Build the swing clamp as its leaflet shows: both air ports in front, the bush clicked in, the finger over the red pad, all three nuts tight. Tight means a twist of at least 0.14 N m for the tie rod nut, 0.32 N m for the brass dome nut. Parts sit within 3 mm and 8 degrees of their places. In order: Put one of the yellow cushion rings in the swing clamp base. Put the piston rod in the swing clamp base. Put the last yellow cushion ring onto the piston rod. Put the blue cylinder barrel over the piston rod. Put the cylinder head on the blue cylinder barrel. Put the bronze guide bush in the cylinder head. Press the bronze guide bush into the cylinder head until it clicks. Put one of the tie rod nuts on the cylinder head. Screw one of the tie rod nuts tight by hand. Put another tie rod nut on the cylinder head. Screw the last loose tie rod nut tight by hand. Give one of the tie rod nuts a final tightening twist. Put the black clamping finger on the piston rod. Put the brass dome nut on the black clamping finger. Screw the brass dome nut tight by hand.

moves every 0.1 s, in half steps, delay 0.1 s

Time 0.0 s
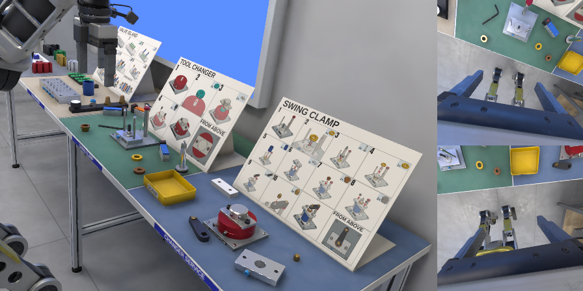C523 R436563478500600500571500429110e450498408 L415569542500600500571500430110e353530576

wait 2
R498500501502504503500
R496500505506510508500
R493498507511516512500e498506484
R491496511513524515500e494506477
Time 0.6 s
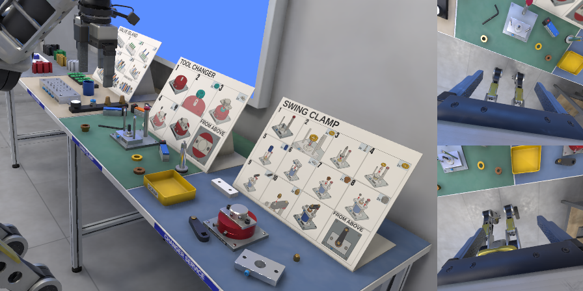C523 R436563479496600503567505426110e450499407 L415569542500600500571500430110e353530576

R489494515518530522500e496512474
R489490523521536529500e498520467
R490484527525542534500e499524464
R491476531526548540500e498530460
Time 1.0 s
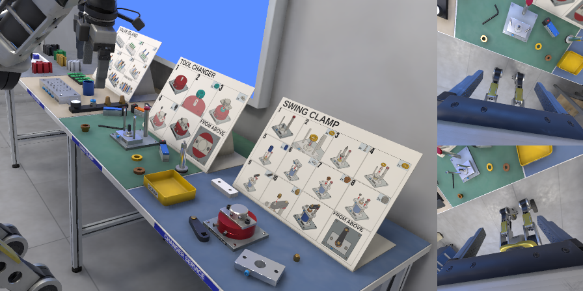C523 R433561482481596520545526415110e450502401 L415569542500600500571500430110e353530576

R493468537528552546500e501536457
R499458543531556554500e500542456
R508448546532560561500e501546457
R518438546533564570500e503556456
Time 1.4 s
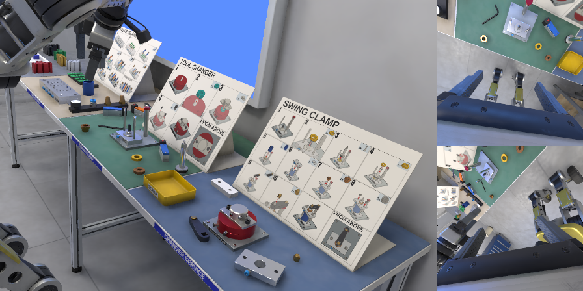C523 R433553491463578551495553415110e449509392 L415569542500600500571500430110e353530576

R530432545533564577500e505562459
R545428542532562585500e507566465
R561426537531560594500e509570471
R577430531529558602500e512576479
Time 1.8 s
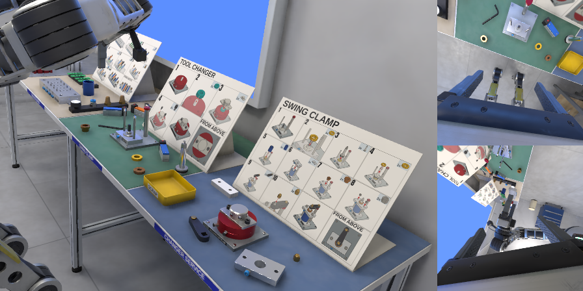C523 R440538500460537584429545446110e450522384 L415569542500600500571500430110e353530576

R588444526528552611500e517582490
R597462521524546616500e519582496
R604480521519540625500e523580508
R608494523517536640500e526576518
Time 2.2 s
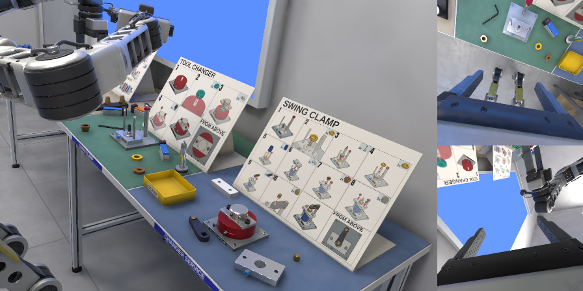C523 R460528505483494598404476483110e454538381 L415569542500600500571500430110e353530576

R608512526517530653500
R595534530513522658500
R574554538509514656500e531544547
R550572545504510652500e531534549
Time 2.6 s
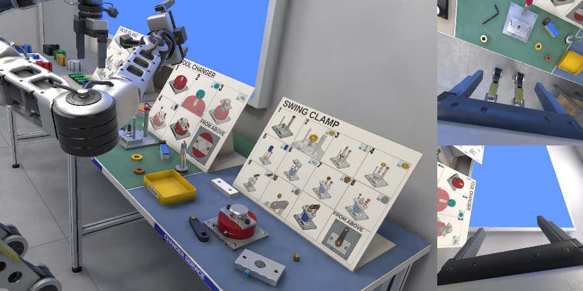C523 R481532511518485597479403489110e459553387 L415569542500600500571500430110e353530576

R525578548499510646500e530524552
R503588545492510639500e527514552
R490596534482516629500e524502544
R494604509468526609500e520488538
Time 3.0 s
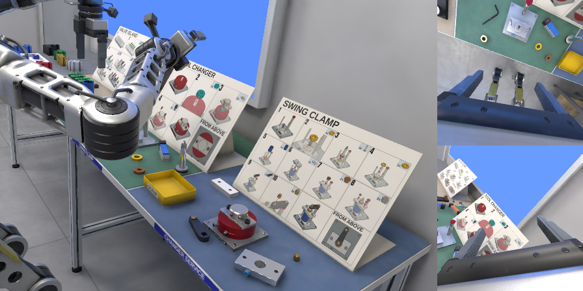C523 R485550521527515595574434489110e466559397 L415569542500600500571500430110e353530576

R500604480457532588500e514478522
R501598457454536573500e509474516
R497588445452538564500e508470511
R490576435452540557500e507468510
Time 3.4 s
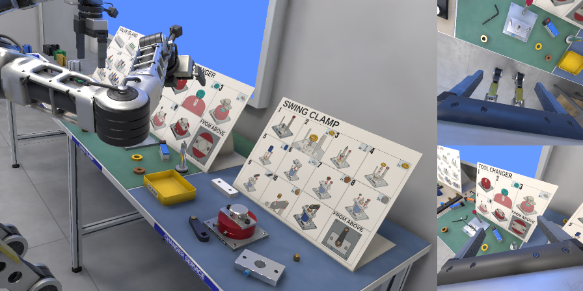C523 R485572516525559577597487478110e469555403 L415569542500600500571500430110e353530576

R486564429454540548500e506474508
R483552426454538543500e506478508
R481540425457536536500e503478508 Le498500501
R480528428459534532500e501478504
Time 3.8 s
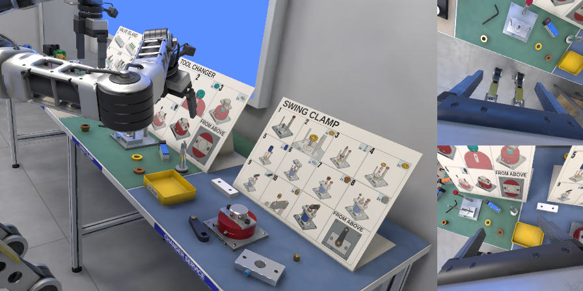C523 R481585501517587545587509451110e470549405 L415569542500600500571500430110e353530576

R480520431463532527500e501480504
R482512437466528522500e500480503
R483506443470524517500e500482503
R486500451472520513500e501486504
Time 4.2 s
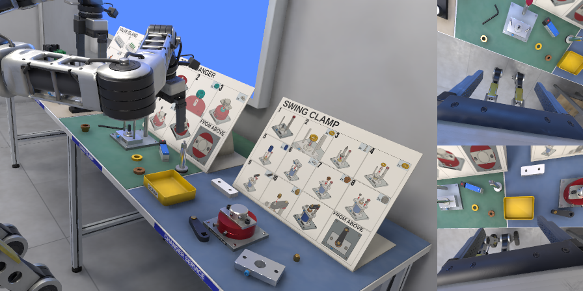C523 R477588486507598518572508431110e470545405 L415569542500600500571500430110e353530576

R487498458477516509500e501490504
R489498468481514508500e500490500
R492498476487510507500
R498498487492506503500
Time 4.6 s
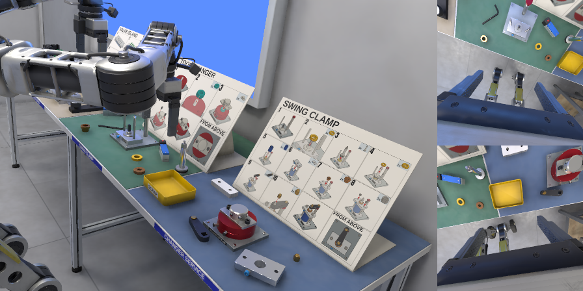C523 R475588478501600502562501422110e470542405 L415569542500600500571500430110e353530576

hold
R500500500
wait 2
L516520495500498500493
L536542491500496500481
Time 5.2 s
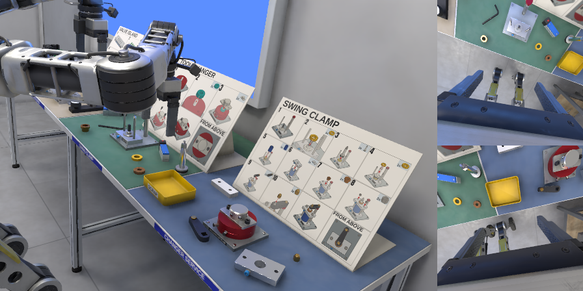C523 R474588477500600500561500421110e470542405 L415569542500600500571500430110e353530576

L553562489500496500500
L562572487500494500489
L565578485500494500500
L567578484500494500488
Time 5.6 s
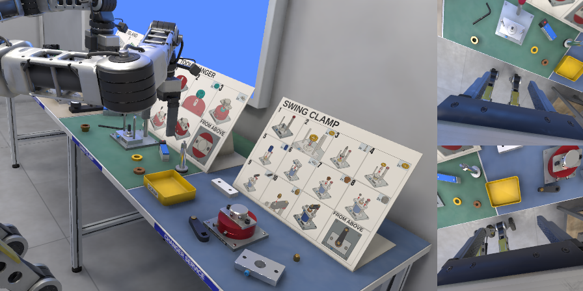C523 R474588477500600500561500421110e470542406 L425581540500600500573500432080e361535572

L567578484502494499500
L567580484500492497489
L568580485499492498500
L568580485500494500491
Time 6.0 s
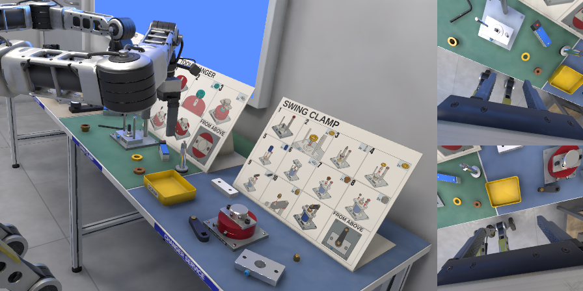C523 R474588477500600500561500421110e470542406 L439598536500600500577500436057e373544564

L559580487502494499500
L548580488
L530570493500498497500
L513554498
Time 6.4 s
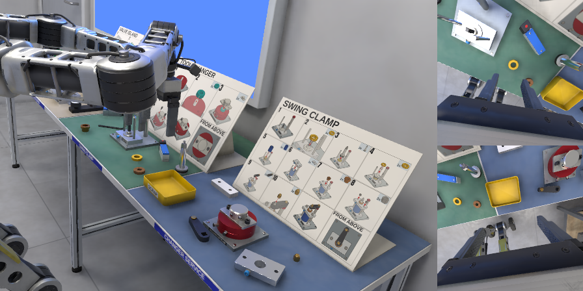C523 R474588477500600500561500421110e470542406 L452615533499600500579501439048e383553553

L504530502
L500510500
hold
L500500500
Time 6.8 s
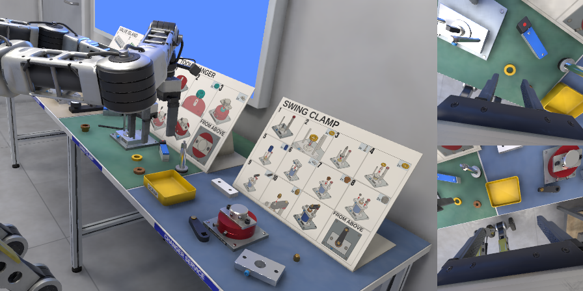C523 R474588477500600500561500421110e470542406 L453623533500600500579500439048e384557551

hold
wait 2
L500516500
L500534503
L500546503
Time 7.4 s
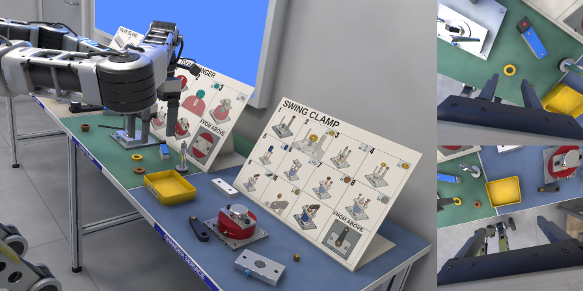C523 R474588477500600500561500421110e470542405 L453624533500600500579500439048e384558550

L500548503
L500546500
L500540500500498500500
L500532500
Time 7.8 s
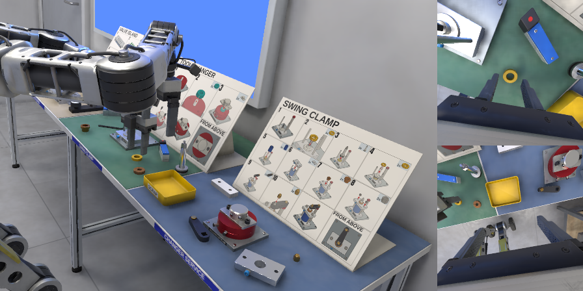C523 R474588477500600500561500421110e470542405 L453634533500600500579500439048e384563548

L500524500
hold
hold
L500500500
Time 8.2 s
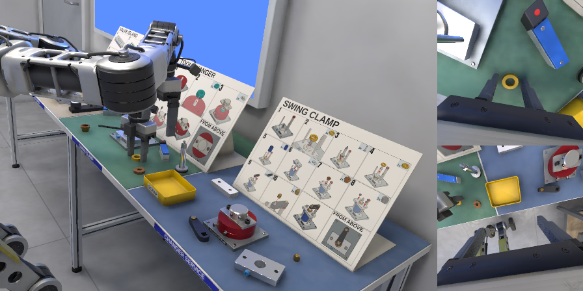C523 R474588477500600500561500421110e470542405 L453639533500600500580500440048e385566547

hold
L500500500500500500460
L500500500500500500460
L500500500500500500460
L500500500500500500490
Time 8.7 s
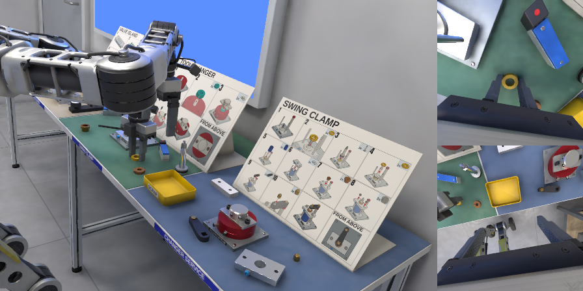C523 R474588477500600500561500421110e470542406 L453639533500600500580500440033e385566547

L500500500500500500490
L500500500500500500490
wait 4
L500476500
L500448500
L500422500
L498408504
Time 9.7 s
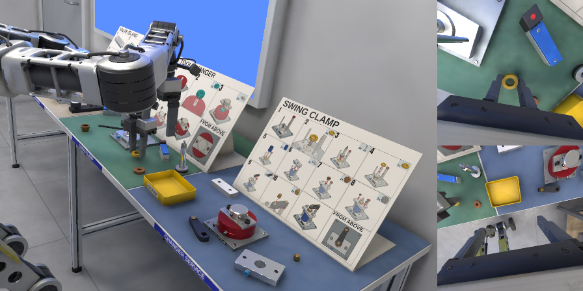C523 R474588477500600500561500421110e470542406 L453634533500600500580500440033e384563548

L493404517498498501500
L485410533498494501500
L475430558500486500500
L469448577501480502500
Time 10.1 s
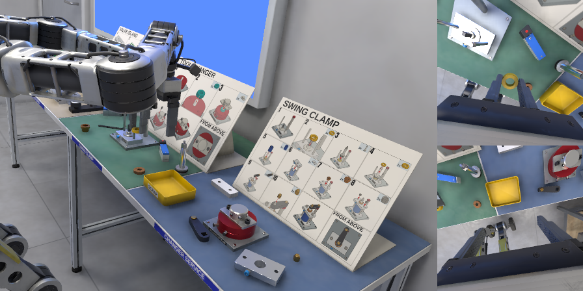C523 R474588477500600500561500421110e470542405 L452614537500600500581500441033e382553555

L464462587501478502500
L464470590500478500500
L465494585500480500500
L469522574498482501500
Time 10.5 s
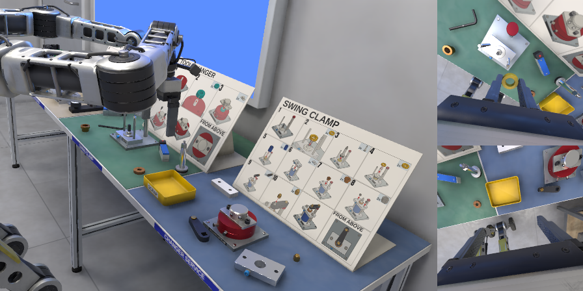C523 R474588477500600500561500421110e470542405 L445605555500600500589500454033e373548565

L481556546500488500500
L493576517
L498570501
L502550499
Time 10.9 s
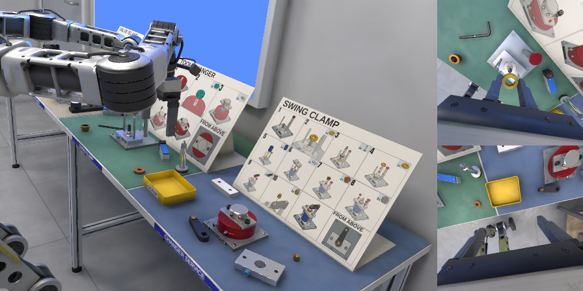C523 R474588477500600500561500421110e470542405 L440615565500600500593500463033e368553569

L502526499
hold
L500500500
hold
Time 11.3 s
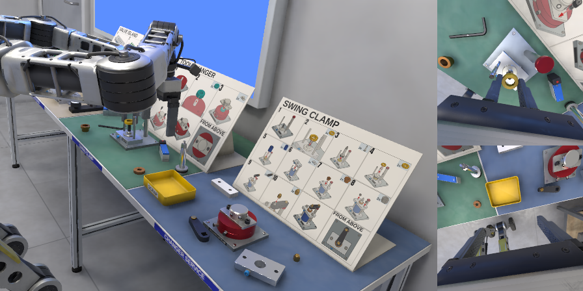C523 R474588477500600500561500421110e470542405 L440622565500600500593500463033e369556568

hold
L500500500
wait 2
L500512500
L500524503
L500530503
L500530500
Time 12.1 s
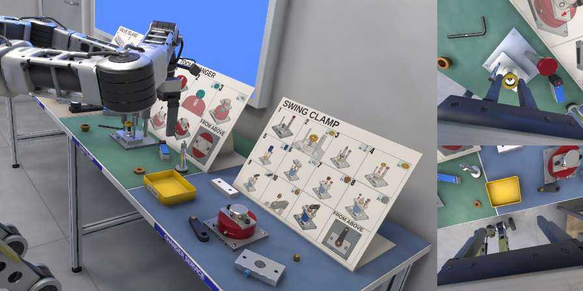C523 R474588477500600500561500421110e470542406 L440624565500600500593500463033e369557568

L500526500
L500520500
L500516500
L500514500
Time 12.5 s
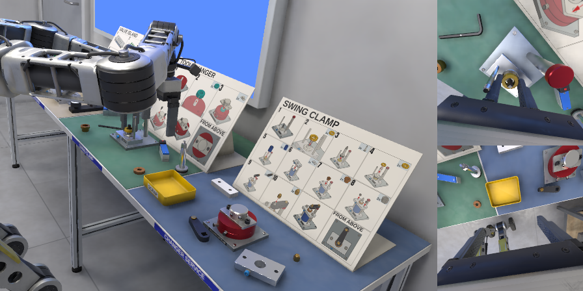C523 R474588477500600500561500421110e470542406 L440629565500600500593500463033e369560567

L500510500
hold
hold
L500502500498500501510
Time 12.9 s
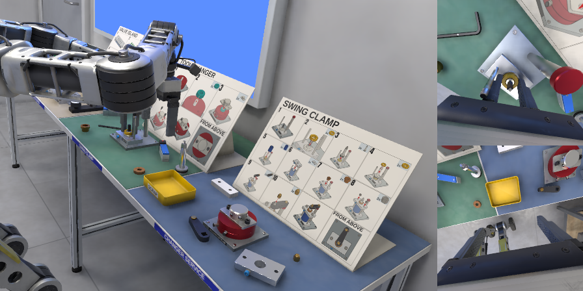C523 R474588477500600500561500421110e470542406 L440631565500600500593500463033e370561566

L500502500500500500509
L500502500500500500500
hold
hold
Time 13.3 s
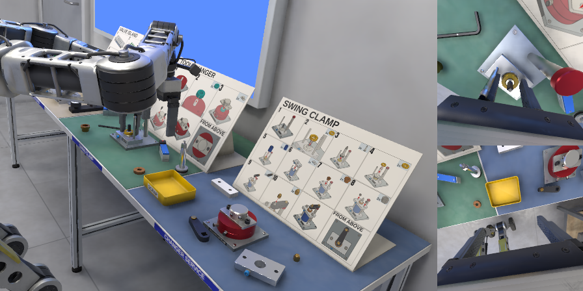C523 R474588477500600500561500421110e470542405 L440632565500600500593500463042e370561566

hold
R508506521500500500490 L500476500
R516512545500500500474 L500448500
R524518567 L501422502
R529522581500500500483 L498408501
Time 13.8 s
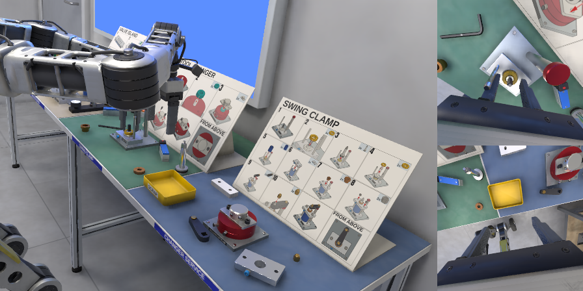C523 R476589482500600500561500421084e471542410 L440626565500600500593500463042e369559567

R532524588 L489402498
R532524593502500499483e510496592 L476408498
R532524593 L446430494
R533524590502500499484 L418456493500502500500
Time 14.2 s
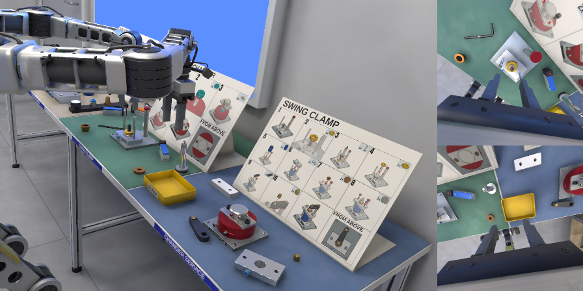C523 R483594500500600500561500421050e475542428 L438606565500600500593500463042e366549571

R529530585 L403476491
R526534577 L400486491500502503500
R519540550 L399488489500502503500e412484532
R509540523 L397488491498502501500e410486526
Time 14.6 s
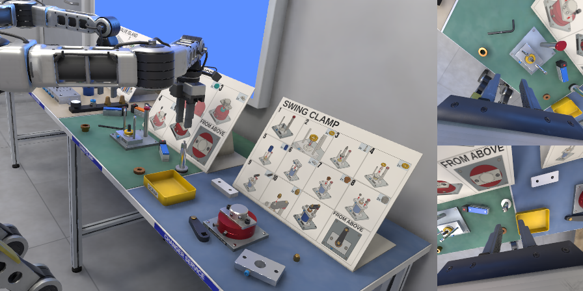C523 R489600518499600500561500421034e473544447 L419599563500600500592500461042e349545580

R502526506 L396488489498502501500
R501510502 L396490489
L397490491500502503500
L399490489
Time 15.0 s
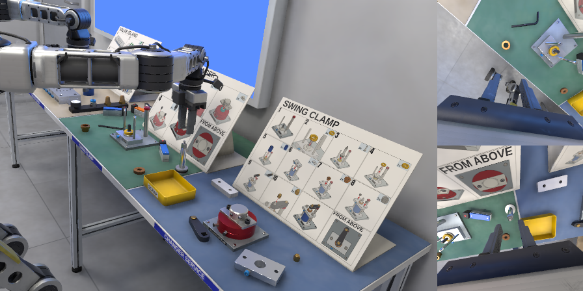C523 R490606521500600500561500421034e473547451 L397597561501600500592500460042e328543585

L399488489498502501500
L401488490498502501500
L415492492
L434494494500502503500
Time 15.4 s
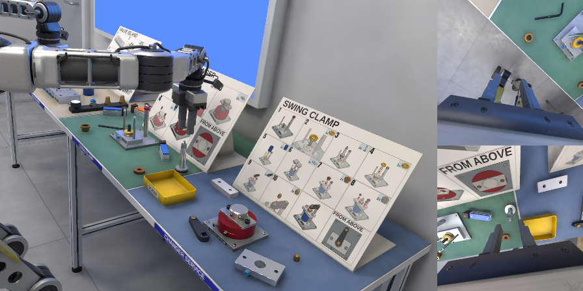C523 R490606521500600500561500421034e473547451 L375594559500600500591500459042e308543584

L463496497
hold
L500502500
hold
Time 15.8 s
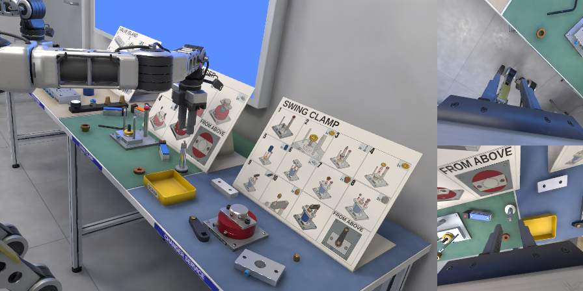C523 R490606521500600500561500421034e473547451 L366593558500600500591501458042e299544581

hold
L500500500
R500504500500494500500
R500510500500486500500
R499520498500478500500
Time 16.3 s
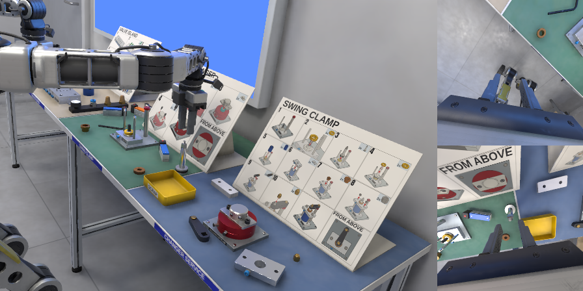C523 R490606521500600500562500422034e473547451 L366593558499600500591501458042e299544581

R499526498500470500500
R499530498500470500500
R500536500500480500500
R500538500500490500500e499510506
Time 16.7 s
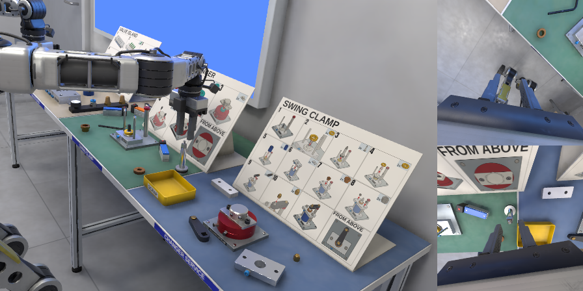C523 R490611520500600500576500435034e473550450 L366593558499600500591501458042e299544581

R500534500
R498522501500498500500
hold
hold
